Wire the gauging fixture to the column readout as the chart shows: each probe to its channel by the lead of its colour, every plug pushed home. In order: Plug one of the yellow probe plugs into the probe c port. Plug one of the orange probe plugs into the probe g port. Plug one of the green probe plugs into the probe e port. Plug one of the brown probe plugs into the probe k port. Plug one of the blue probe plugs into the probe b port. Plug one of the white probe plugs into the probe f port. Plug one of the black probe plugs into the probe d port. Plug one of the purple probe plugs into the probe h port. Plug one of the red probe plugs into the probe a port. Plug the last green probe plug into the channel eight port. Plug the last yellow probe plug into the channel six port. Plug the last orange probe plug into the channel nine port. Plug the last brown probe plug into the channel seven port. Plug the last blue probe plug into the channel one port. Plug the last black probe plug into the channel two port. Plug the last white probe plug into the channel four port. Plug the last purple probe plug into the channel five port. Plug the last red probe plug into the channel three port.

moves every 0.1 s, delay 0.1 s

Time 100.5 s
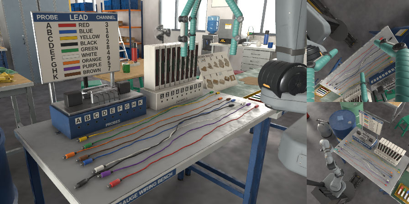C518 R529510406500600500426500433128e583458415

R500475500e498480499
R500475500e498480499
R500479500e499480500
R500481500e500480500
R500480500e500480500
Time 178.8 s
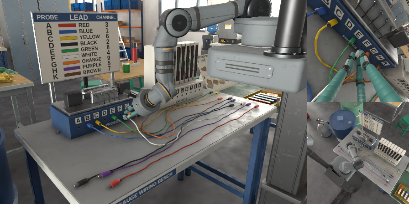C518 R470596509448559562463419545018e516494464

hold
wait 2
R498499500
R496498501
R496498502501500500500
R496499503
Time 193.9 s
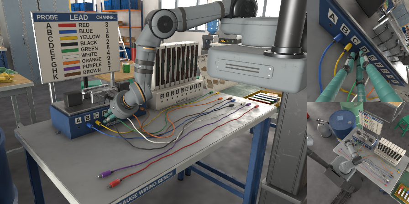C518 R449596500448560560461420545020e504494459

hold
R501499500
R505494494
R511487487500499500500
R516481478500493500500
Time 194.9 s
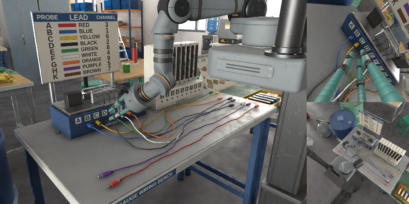C518 R459585484433559545451419533027e516482454

R513497466500475500500
R513499465500476500500
R513501464500476500500
R513503462500475500500
R514505460499475500500
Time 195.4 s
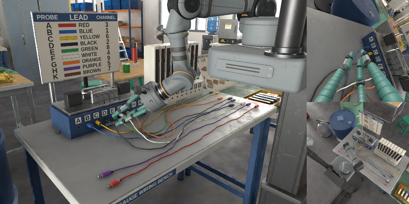C518 R466583465420559511442419508027e523480455

R514506460499475500500
R513508458500475500500
R512512456500475500500
R510515455500477500500
R507517457500479500500
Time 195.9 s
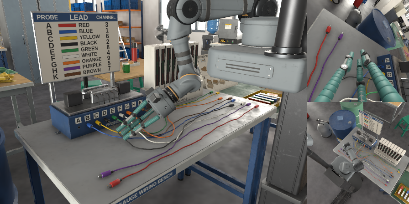C518 R473587443423559475445419481027e522484458

R502519463499485500500
R497520472499492499500
R495517481
R494513490500499500500
R496507496
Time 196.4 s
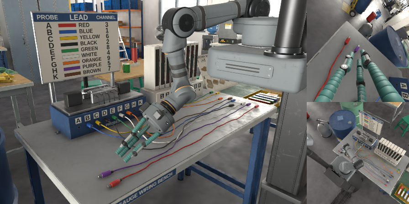C518 R474597425431559458450419469027e519494453

hold
hold
hold
R494502497
R487504493
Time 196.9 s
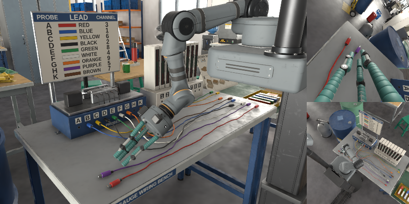C518 R472599424431558457450419469027e518496452

R483507491
R483509491501500499500
R487511492
R491511494
R495509498
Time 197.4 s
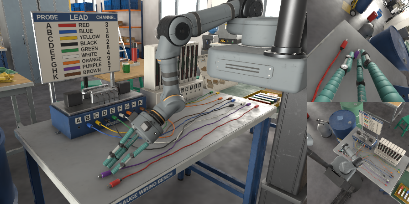C518 R464603419432559458450419469027e515499450

R498507499
R500504500
R500504500500500500473
hold
R500504501
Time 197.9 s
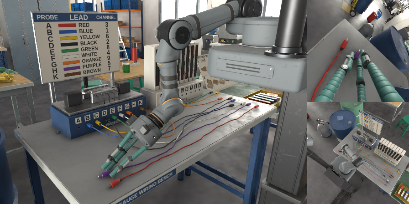C518 R464605418431559457451419469023e515502450

hold
hold
hold
R499501502
R499494502
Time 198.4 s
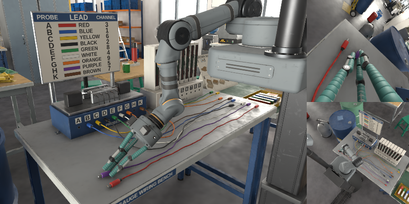C518 R464606418431559457450419469018e515503450

R499485501
R500478500
R500477499
R500486500
hold
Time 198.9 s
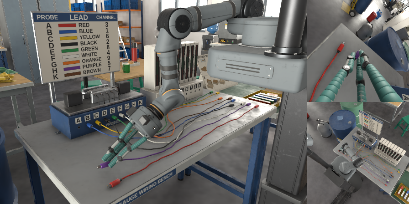C518 R463596419431559458450419469018e515494450

R499500500
hold
hold
hold
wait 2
R496496508500502500500
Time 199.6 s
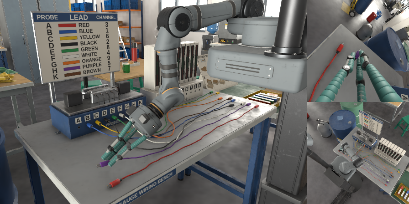C518 R463596419431559457450419469018e515493450

R491491517500504500500
R490487531500509499500
R492486544500515500500
R499487552500519500500
R506489557500522500500
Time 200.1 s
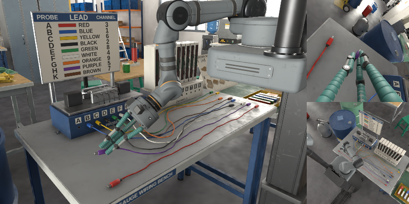C518 R459591432427559467446420476018e515487456

R511493558500523500500
R515496557500523501500
R519499557501523501500
R522501556501523500500
R524503555500523500500
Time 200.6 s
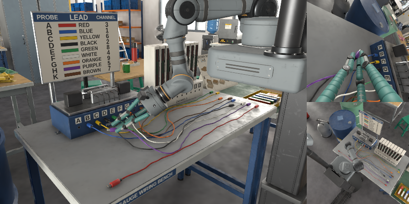C518 R466587463419559500441419500018e522484461

R524504554500523500500
R525505553501524500500
R525506552501524499500
R524508550500523499500e500507507
R522509550500523500500e498509509
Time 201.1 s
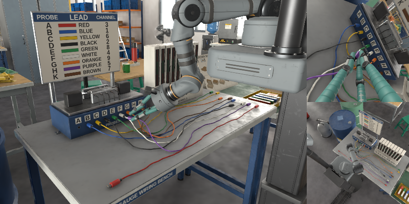C518 R480590493427560534446420525018e527486466

R517510547501521500500
R511510542501518500500
R502509536500512500500
R494507530500506500500
R491504521
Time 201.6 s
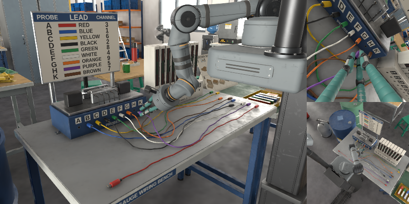C518 R488595517443559557458420542018e525491474

R491502513500501500500
R495500506
hold
hold
hold
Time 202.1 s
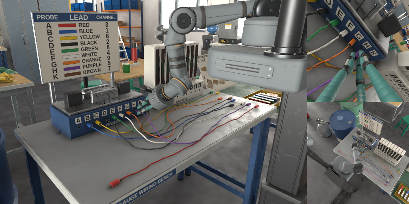C518 R485596524445560558459420543018e524492480

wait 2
R496501501
R494501503500501500500
R494500504
R496500505
R496500504
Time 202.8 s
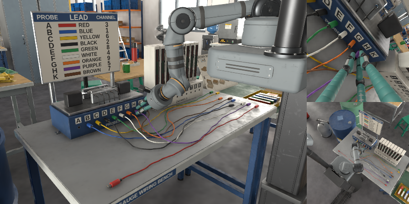C518 R483596525446560559459420544018e523492480

R496500504
R495499506
R493499507
R492500509
R491500510
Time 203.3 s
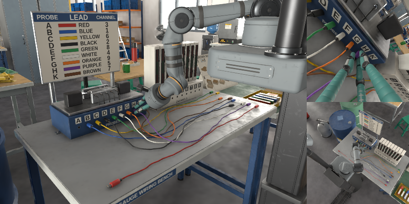C518 R481596527446560559459420544018e523492483

hold
hold
R498499502
R501499499
R501500498
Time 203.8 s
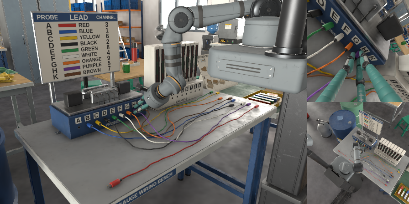C518 R480596528446561558459420544018e523492484

hold
hold
hold
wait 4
R500499499
R500499500500500500515
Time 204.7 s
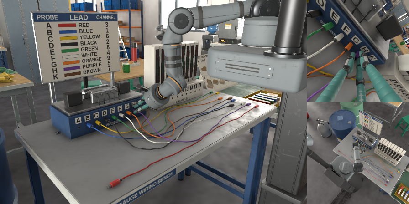C518 R480596528446559559460420544018e523492483

R499500500500500500509
hold
hold
R501499500
R505494495
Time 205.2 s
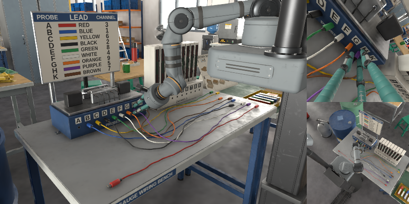C518 R480596528446560559459420544027e523492483

R510488487500499500500
R513482478500494500500
R515480471500489500500
R512483467500483500500
R507487464500479500500
